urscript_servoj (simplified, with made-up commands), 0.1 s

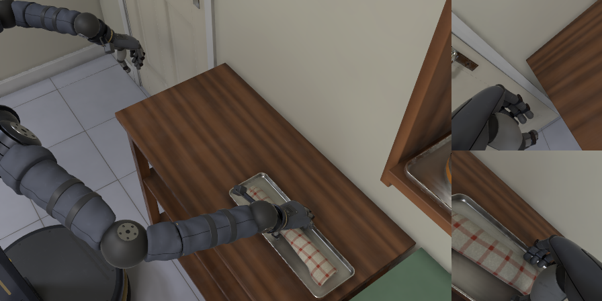R joints 33 77 -46 64 100 -35 -22, 526 -646 826, 7 -1 -100, 99 -8 7, 60, tips 15 9 124, 21 84 125, 4 84 125, -12 85 122, -28 87 110. L joints 72 34 -77 106 44 -78 61, 568 76 915, 0 0 -100, -98 18 0, 18, tips 15 -30 125, 21 -64 126, 4 -64 126, -12 -64 122, -27 -66 109. Torso joints 663. Base. Camera -47 -1044 1955, 43 48 -76, 73 -69 -2
right: servoj([0.5815, 1.3511, -0.8086, 1.1179, 1.7482, -0.6133, -0.3807])
right: rq_move(95)
right: set_thumb([0.015, 0.009, 0.124])
right: set_index([0.021, 0.084, 0.125])
right: set_middle([0.004, 0.084, 0.125])
right: set_ring([-0.012, 0.085, 0.122])
right: set_little([-0.028, 0.087, 0.110])
left: servoj([1.2499, 0.5888, -1.3366, 1.8511, 0.7690, -1.3627, 1.0653])
left: rq_move(207)
left: set_thumb([0.015, -0.030, 0.125])
left: set_index([0.021, -0.064, 0.126])
left: set_middle([0.004, -0.064, 0.126])
left: set_ring([-0.012, -0.064, 0.122])
left: set_little([-0.027, -0.066, 0.109])
set_torso([0.663])
set_base([0.000, 0.000, 0.0000])

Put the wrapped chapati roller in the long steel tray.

right: servoj([0.5911, 1.3631, -0.8056, 1.1308, 1.7397, -0.6278, -0.3664])
right: set_thumb([0.015, 0.008, 0.124])
right: set_ring([-0.012, 0.085, 0.121])
right: set_little([-0.028, 0.086, 0.109])
left: rq_move(206)
left: set_index([0.021, -0.063, 0.126])
left: set_ring([-0.013, -0.063, 0.122])
set_base([0.000, 0.000, -0.0005])
